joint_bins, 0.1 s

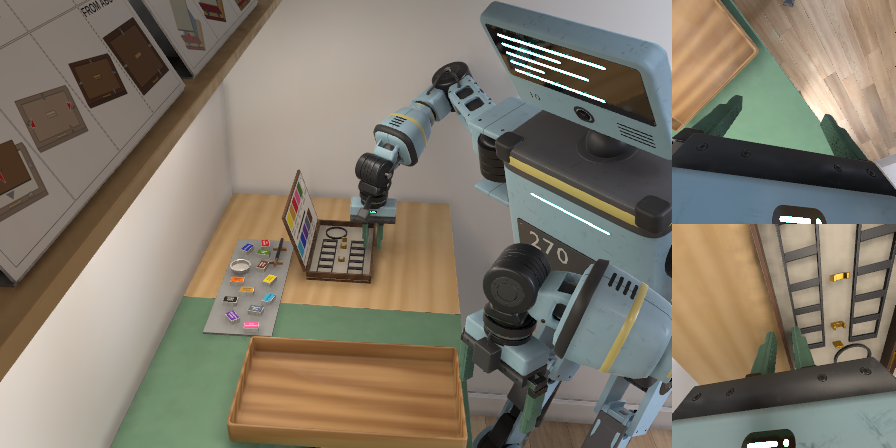R joints 94 120 -105 131 -104 65 -37, 169 -522 33, -2 -1 -100, 77 -64 -1, 22. L joints 117 38 -85 103 -81 99 -114, 470 168 244, 0 0 -100, 0 100 0, 110. Torso joints 466. Base. Camera 1054 619 949, -48 -71 -51, -83 56 1

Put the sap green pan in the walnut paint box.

128 128 128 128 128 128 128 51 128 128 128 128 128 128 128 255 128 128 128 128
